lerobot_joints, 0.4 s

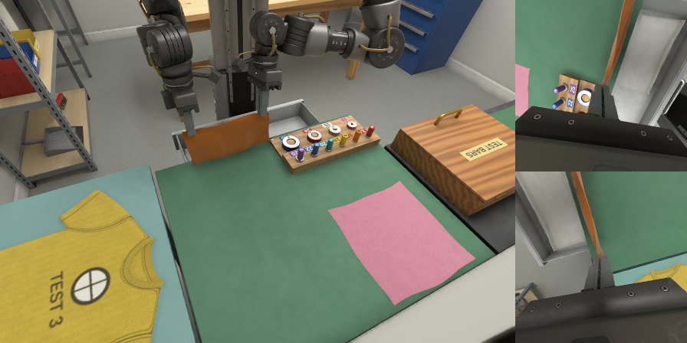R joints -24 -7 -2 131 -27 -100 -79, 274 -185 932, 15 4 -99, 96 24 16, 2. L joints 18 16 -92 123 7 -102 11, 224 16 931, 27 -7 -96, -93 -27 -25, 2. Torso joints 945. Base. Camera 834 -127 1406, -63 14 -76, 19 98 2
{"right_j1.pos": -24.1, "right_j2.pos": -6.7, "right_j3.pos": -1.7, "right_j4.pos": 131.3, "right_j5.pos": -27.4, "right_j6.pos": -99.6, "right_j7.pos": -78.8, "right_grip.pos": 2, "left_j1.pos": 17.9, "left_j2.pos": 16.3, "left_j3.pos": -91.6, "left_j4.pos": 122.7, "left_j5.pos": 6.5, "left_j6.pos": -102.5, "left_j7.pos": 10.8, "left_grip.pos": 2, "t1.pos": 944.9, "forward.pos": 0.0, "left.pos": 0.0, "turn_left.pos": 0.0}

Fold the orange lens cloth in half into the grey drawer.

{"right_j1.pos": -30.9, "right_j2.pos": -3.2, "right_j3.pos": -4.0, "right_j4.pos": 132.9, "right_j5.pos": -30.7, "right_j6.pos": -96.9, "right_j7.pos": -72.1, "right_grip.pos": 3, "left_j1.pos": 17.6, "left_j2.pos": 15.1, "left_j3.pos": -98.9, "left_j4.pos": 122.2, "left_j5.pos": 2.7, "left_j6.pos": -103.6, "left_j7.pos": 21.2, "left_grip.pos": 3, "t1.pos": 944.8, "forward.pos": -0.2, "left.pos": 0.0, "turn_left.pos": 0.0}
